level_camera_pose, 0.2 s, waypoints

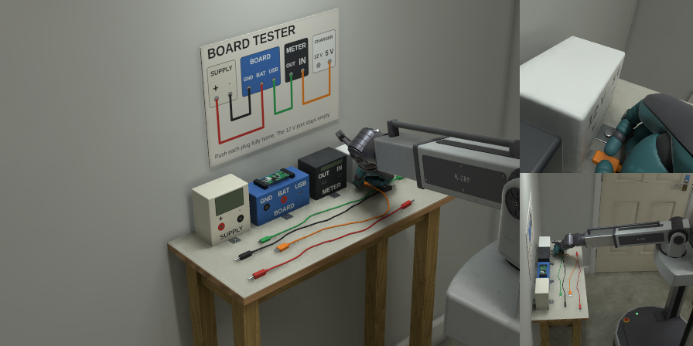R 230 1040 1929, -32 90 30, 77 7 63, 0, tips 18 37 104, 19 58 103, 7 33 77, -8 29 70, -17 31 62. Base. Camera 1041, -2 46 89, 100 4 0
R557760732468590530577507563000t500500500i500500500m500500500r500500500l500500500 B500500500

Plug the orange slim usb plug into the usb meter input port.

R559755726468590530577507563000t500506497i501495497m499501502r499500500l500501503
